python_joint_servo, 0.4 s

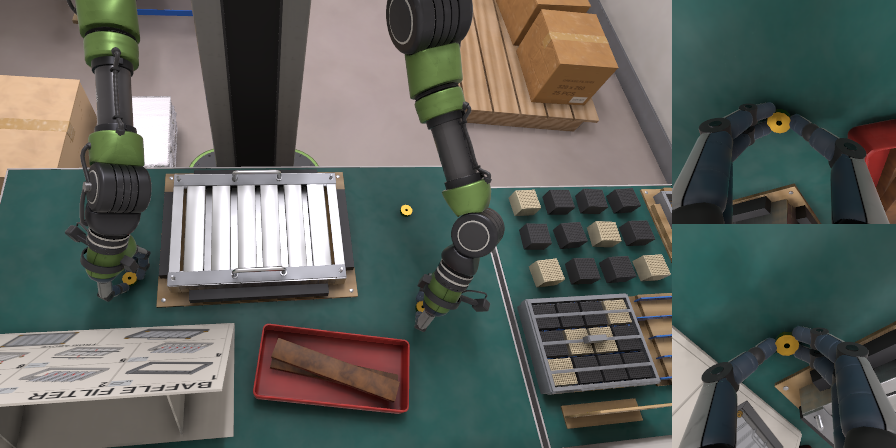R joints -3 -4 73 -33 -39 -127, 464 -235 10, 0 0 -100, -87 49 0, 16, tips 0 -16 145, 12 18 146, -12 17 146. L joints 18 15 50 43 -44 107, 549 320 10, 0 0 -100, 87 -49 0, 16, tips 0 14 143, 12 -18 146, -12 -20 145. Torso joints 829. Base. Camera 787 3 877, -44 16 -88, 9 99 14
right.servo_j([-0.060, -0.065, 1.282, -0.577, -0.685, -2.212])
right.gripper.move(0.016)
right.move_thumb(0.000, -0.016, 0.145)
right.move_index(0.012, 0.018, 0.146)
right.move_middle(-0.012, 0.017, 0.146)
left.servo_j([0.317, 0.259, 0.878, 0.745, -0.771, 1.862])
left.gripper.move(0.016)
left.move_thumb(0.000, 0.014, 0.143)
left.move_index(0.012, -0.018, 0.146)
left.move_middle(-0.012, -0.020, 0.145)
torso.move(0.829)
base.move(0.000, 0.000, 0.000)

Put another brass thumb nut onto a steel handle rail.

right.servo_j([-0.059, -0.076, 1.312, -0.565, -0.700, -2.229])
right.gripper.move(0.000)
right.move_thumb(0.000, -0.004, 0.140)
right.move_index(0.012, 0.007, 0.144)
right.move_middle(-0.012, 0.008, 0.143)
left.servo_j([0.319, 0.233, 0.953, 0.717, -0.810, 1.904])
left.gripper.move(0.001)
left.move_thumb(0.000, 0.007, 0.141)
left.move_index(0.012, -0.006, 0.142)
left.move_middle(-0.012, -0.015, 0.144)
